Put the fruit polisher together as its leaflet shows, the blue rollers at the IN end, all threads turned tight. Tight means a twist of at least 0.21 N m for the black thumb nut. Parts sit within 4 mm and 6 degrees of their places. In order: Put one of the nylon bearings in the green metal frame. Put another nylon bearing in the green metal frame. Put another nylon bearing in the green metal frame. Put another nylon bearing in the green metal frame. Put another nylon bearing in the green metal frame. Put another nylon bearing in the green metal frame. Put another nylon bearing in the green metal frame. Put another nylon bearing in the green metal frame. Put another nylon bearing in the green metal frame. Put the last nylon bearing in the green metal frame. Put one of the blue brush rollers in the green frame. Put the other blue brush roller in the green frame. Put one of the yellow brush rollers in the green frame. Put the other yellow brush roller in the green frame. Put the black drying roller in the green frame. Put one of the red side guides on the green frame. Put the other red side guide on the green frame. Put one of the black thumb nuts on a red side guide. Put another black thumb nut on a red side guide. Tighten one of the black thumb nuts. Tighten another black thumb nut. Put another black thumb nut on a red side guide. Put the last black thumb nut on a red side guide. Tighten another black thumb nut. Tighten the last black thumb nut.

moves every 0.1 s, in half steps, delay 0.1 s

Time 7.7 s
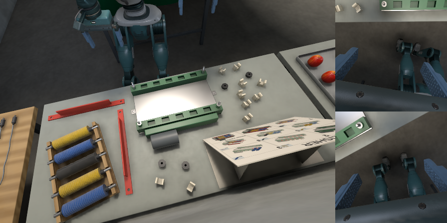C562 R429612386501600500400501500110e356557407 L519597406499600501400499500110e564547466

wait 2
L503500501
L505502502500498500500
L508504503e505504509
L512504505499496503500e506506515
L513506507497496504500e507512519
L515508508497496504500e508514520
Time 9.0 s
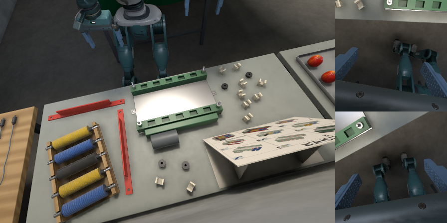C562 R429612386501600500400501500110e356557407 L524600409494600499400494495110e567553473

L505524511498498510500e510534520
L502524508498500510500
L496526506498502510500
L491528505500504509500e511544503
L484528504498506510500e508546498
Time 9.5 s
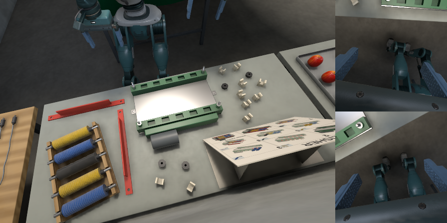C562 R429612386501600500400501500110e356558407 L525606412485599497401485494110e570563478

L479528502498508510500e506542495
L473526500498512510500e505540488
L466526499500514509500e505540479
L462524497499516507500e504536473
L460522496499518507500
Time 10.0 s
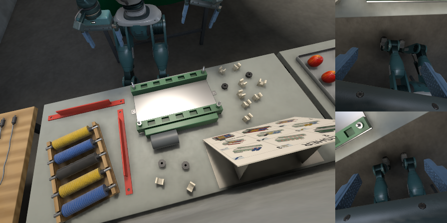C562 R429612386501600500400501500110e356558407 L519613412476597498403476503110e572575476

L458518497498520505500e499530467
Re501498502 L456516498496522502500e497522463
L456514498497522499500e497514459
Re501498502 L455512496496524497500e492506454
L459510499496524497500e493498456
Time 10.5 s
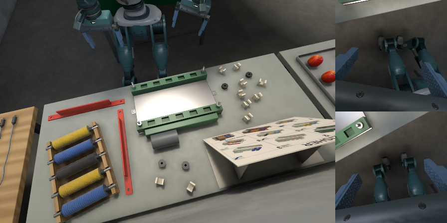C562 R429612386501600500400501500110e356557407 L508618411473596501406473521110e571582466

L466508499497522495500e492496459
Re499504498 L469508500496522493500e492490459
Re497508499 L473508500495520491500e491484464
L480504501496520488500e491482469
L485502501496518488500e490478471
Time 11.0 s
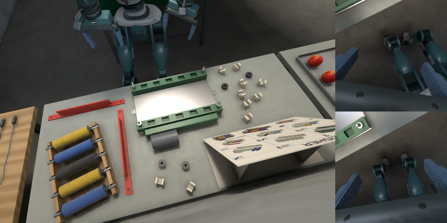C562 R429612386501600500400501500110e356558407 L499621411479598503411480541110e569580455

L489504501496516488500e488476472
L492504502496514488500e492474480
L495502503496512488500e490474480
L498502501496510488500
L502502499497510490500e492476488
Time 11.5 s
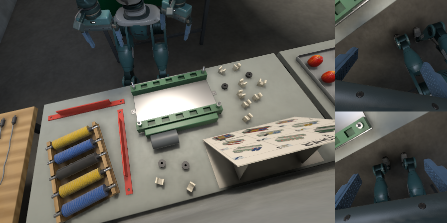C562 R429612386501600500400501500110e356557407 L496622411491600502416491554110e566573448

L503502501498508492500
L503498501498506492500
L503500501499504494500e495486494
L502500499500502496500
hold
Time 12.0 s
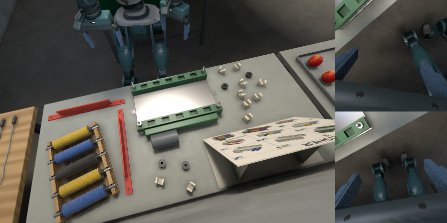C562 R429612386501600500400501500110e356558407 L497622412499600500420499560110e565569446

hold
hold
B504503502
B509508505
L502502499500502500500 B515513507
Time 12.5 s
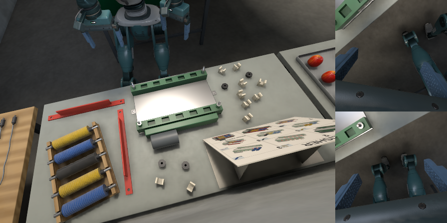C562 R430612385501600500400501499110e357558406 L498622411500600500420500560110e565568445

B520518510
L502500499500500500500 B524523513
B528527515
B532530517
B536533519
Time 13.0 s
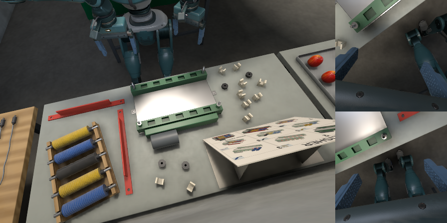C562 R446612373501600500400501495110e370558392 L513622402500600500418500557110e577568439

B539535520
B540537520
B541538521
B541538522
B541538522
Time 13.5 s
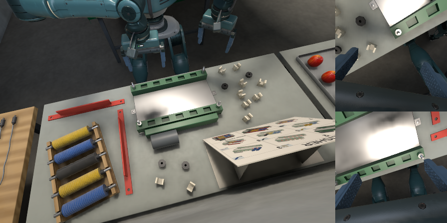C562 R475612352501600500401501487110e397558367 L539622386500600500413500550110e600568429

B540537521
B539536520
B536533519
B533530517
L498500501 B529526515
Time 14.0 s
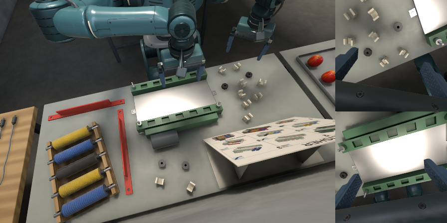C562 R505612335501600500402501480110e427558343 L567622374500600500410500543110e624568421

B524523513
B520518511
B515514508
B510509505
hold
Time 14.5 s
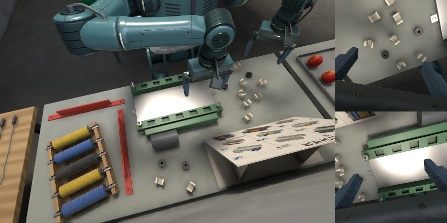C562 R522612327501600500403501476110e445558330 L581622368500600500408500540110e638568417

hold
hold
R516516501497496499460 L523514506500500500460
R540536500494492496460 L552536509500500500460
R577562501487488493460 L578564516500500500460
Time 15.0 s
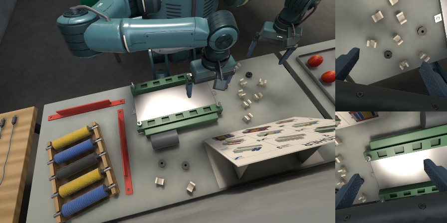C562 R524614327501600499404501474104e447558329 L585624369500600500408500540102e640569419

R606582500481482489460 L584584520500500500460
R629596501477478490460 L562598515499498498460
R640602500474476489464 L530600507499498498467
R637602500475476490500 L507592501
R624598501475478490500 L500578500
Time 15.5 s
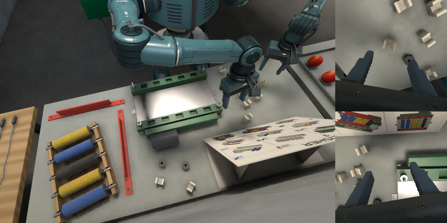C562 R555638327511598482410502457059e472569329 L600648372500600500408500539057e641579434

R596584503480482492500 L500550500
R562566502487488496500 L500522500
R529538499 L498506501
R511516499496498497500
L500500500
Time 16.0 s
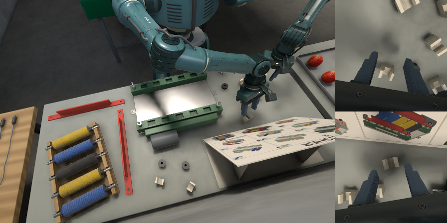C562 R573655327518594471415500447046e492581336 L600657372500600500408500539046e642581431

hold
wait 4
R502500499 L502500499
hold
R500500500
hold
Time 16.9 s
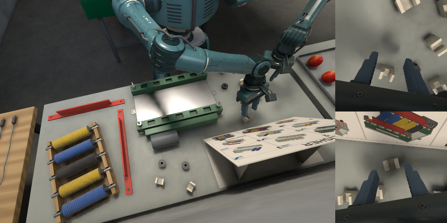C562 R574655327518594471416500446046e492581337 L600657372500600500408500539046e642581431

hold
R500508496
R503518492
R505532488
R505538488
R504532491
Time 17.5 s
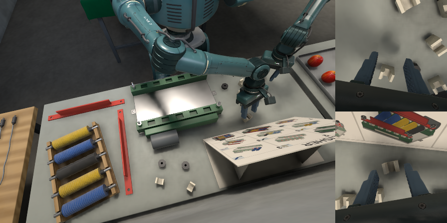C562 R574659326518594471416500446046e493584337 L600657372500600500408500539046e642581431

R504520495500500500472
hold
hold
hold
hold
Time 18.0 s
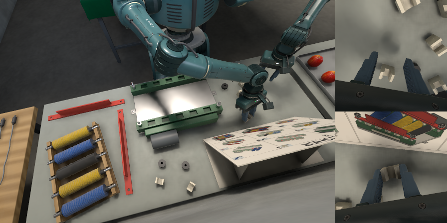C562 R575664325518594471415500447030e494587338 L600657372500600500408500539046e642581431

hold
R499496498 L502500504500502500500
R493478499 L511500530500508500500
R479456499500502500500 L520500557502514499500
R451428500500506500500 L519500560502512499500
R420412501502510499500 L513500543500510500500
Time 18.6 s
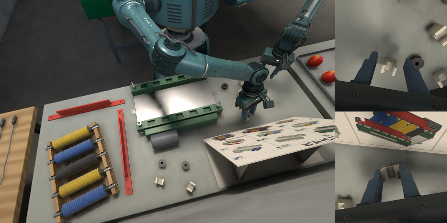C562 R573659324518594471415500447029e492584336 L602657378500600500410500544046e641582439

R387430499503514501500e403430464 L506498521
R366460501501518502500
R360484502501520502500 L500500500
R357496501501518502500
R355502502501518502500
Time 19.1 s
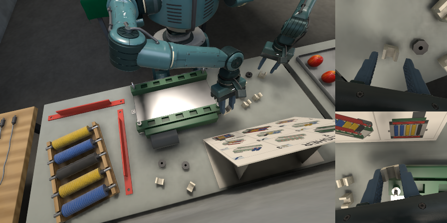C562 R544644324515594469409500458029e466568328 L604657384500600500412500548046e640582447

R358502503501518502500
R369502502501518502500
R382502502500516500500
R415502501500512500500
R448500500501508502500
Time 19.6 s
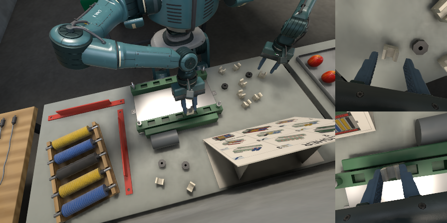C562 R508644325510594467404501473029e434566330 L604657384500600500412500548046e640582447

R478502500
hold
hold
R500500500
L500502500
R498508501 L502508499
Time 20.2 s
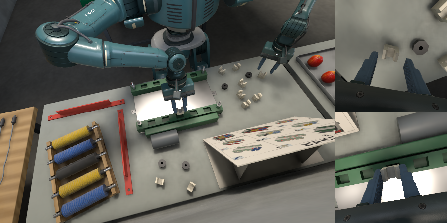C562 R501644325508594467403500476029e427566331 L604657384500600500412500547046e640582447

R497518499 L502518499
R497532499e504514495 L502530499
R500542500497500499500e510518493 L500538500
R500542500 L500530500
R500532500500500500500 L500516500
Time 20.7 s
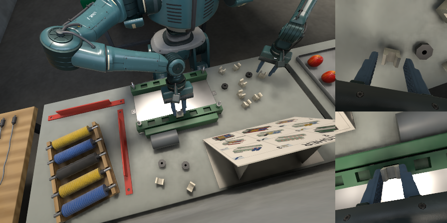C562 R501651325508594467403500476029e428569330 L604663383500600500412500547046e640582445

R500518500 L500506500
hold
hold
L500500500500500500472
hold
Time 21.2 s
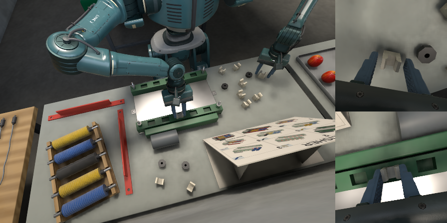C562 R501655324508594466403500476029e429572330 L604665383500600500412500547046e640583444

hold
hold
hold
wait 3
R500502500500500500510
R500502500500500500509
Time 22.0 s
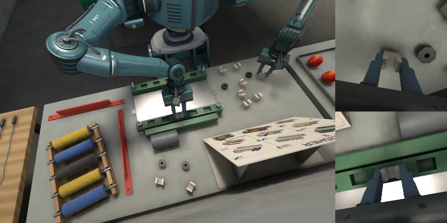C562 R501655324508594466403500476029e429572330 L604665383500600500412500547029e640583444

hold
hold
R500488500 L497488499
R500470500 L493468499500506500500
R500452491500508496508 L478440491500518500500
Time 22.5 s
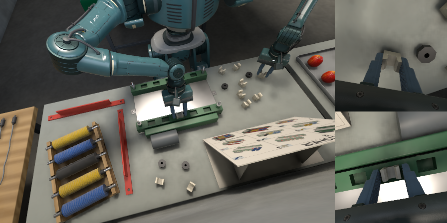C562 R501654324508594467403500476038e429571330 L604664383500600500412500547029e640582444

R501440479502520490500 L455412483500536500500
R503450458506538481500 L433396474500554500500
R505474439509556473500e484500508 L416390467500566500500e506464407
R506494425511568469500e484516504 L407406458500574500500e497448376
R505500419512574467500e489526501 L405432454502578499500
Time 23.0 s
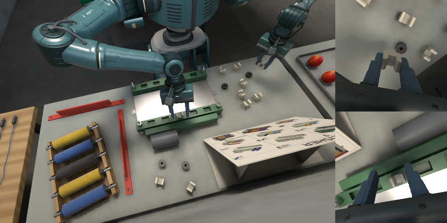C562 R502642316511594468401513503046e424567332 L590641378500600499436500577029e641579434

R505504419513576464500e491526500 L403464460503578501500
R507502418515578463500 L403484464501576502500
R507500418516576465500 L402498476499576503500
R507500418518576466500 L402502489498576501500
R508500419519576468500 L403502503498576501500
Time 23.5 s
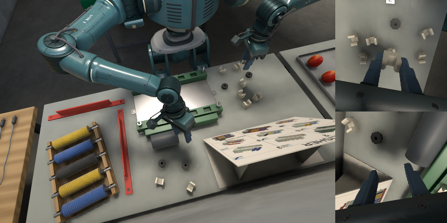C562 R504642294520593470436535568046e423574332 L565631369500600500502500600029e633567399

R508500419519576468500 L403500516501576502500
R507504418521574467500 L404500527501576502500e420484413
R507512418523574466500 L402502537500576500500
R505528421523572470500 L403514539500576500500
R506550427524568472500 L404538536501576502500
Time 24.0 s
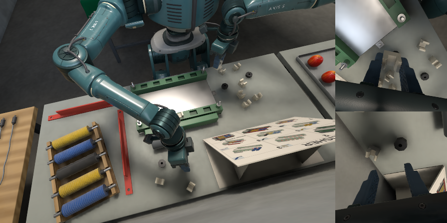C562 R506643272529592473507526596046e429581329 L539632374501600500567500574029e613563373

R506558441519556477500 L414556529501568502500
R503548458512538485500 L430566522500554500500
R503528476507522492500 L454556515498538501500
L477532507499520503500
R502502499 L492512502
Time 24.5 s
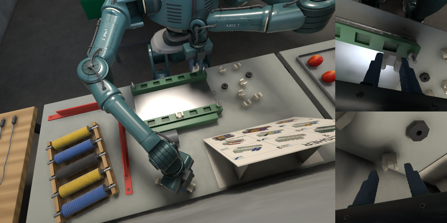C562 R507655258534591475551505586046e440591328 L519645381501600500596500527029e588572357

L498502501500500500500
L500500500
hold
hold
R504508495500502500500 L505508502503502501500
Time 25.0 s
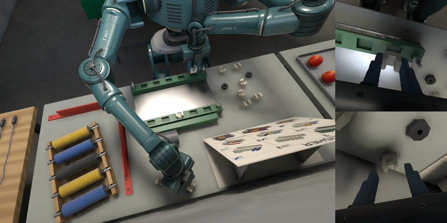C562 R507655258534591474552505585046e440591328 L517646381500600500597500524029e586573357

R507518492 L506520504
R512532489500502500500 L506534504
R514536488 L503540501
R512528492 L500536500
R505514497 L500526500
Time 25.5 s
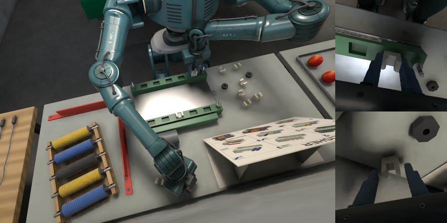C562 R510662255533591474553505585046e446594327 L519654382500600501597500523029e587577357

R502504499 L500514500
hold
hold
R500500500500500500472
hold
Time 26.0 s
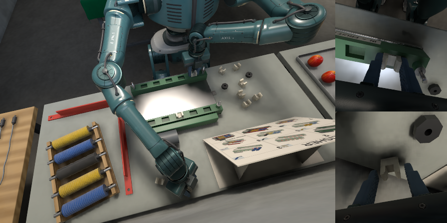C562 R511663255533591474553505585045e447595327 L519656382499600501597500523029e587579356

hold
hold
hold
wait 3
L500502500501500502510
L500502500501500502509
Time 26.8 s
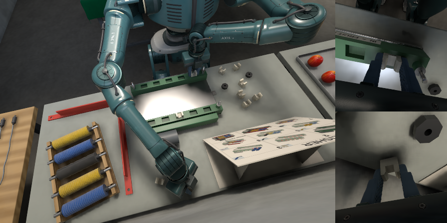C562 R510663255533591474553505585029e447595327 L519656382499600501597500523029e587579356

hold
L500500500
L500488500
L502468499
L513440491500498500508
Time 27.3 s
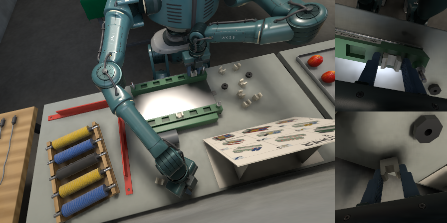C562 R510663255533591474553505585029e447595327 L519655382499600501597501523038e587579357

L529412478500496500500
L559406461499494498500
L585422443499490498500
L606460430500488500500e616476582
L614508424500488500500
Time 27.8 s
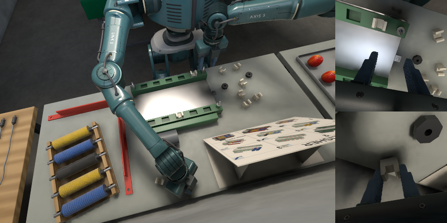C562 R510663255533591474553505585029e447595327 L533634372499600500596501529046e605566366

L617546422501488497500
L619566421501488497500
L617572422499488498500
L611574427499488498500
L594566438498490496500e521526528
